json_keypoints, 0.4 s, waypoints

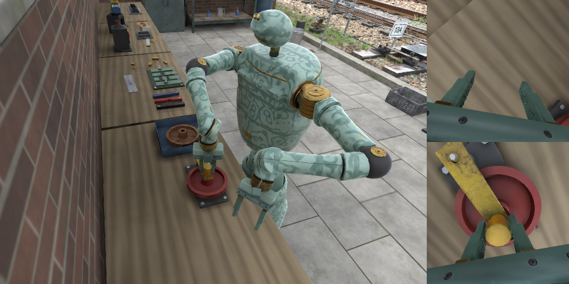R 460 126 104, 0 -1 -100, -86 52 0, 35. L 482 405 133, 41 16 -90, 36 -93 0, 72. Base. Camera 855 754 842, -43 -65 -63, -85 53 4
{"right": {"points": [460.2, 127.1, 224.1, 483.3, 112.3, 104.1, 436.3, 140.6, 104.1]}, "left": {"points": [433.5, 385.9, 240.5, 499.0, 362.4, 132.6, 465.6, 447.6, 132.6]}, "base": [0.0, 0.0, 0.000]}

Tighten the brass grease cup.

{"right": {"points": [459.2, 127.6, 223.1, 487.6, 109.9, 103.1, 430.0, 143.9, 103.1]}, "left": {"points": [433.4, 386.2, 240.4, 498.9, 362.6, 132.5, 465.5, 447.9, 132.5]}, "base": [0.1, -0.1, 0.000]}
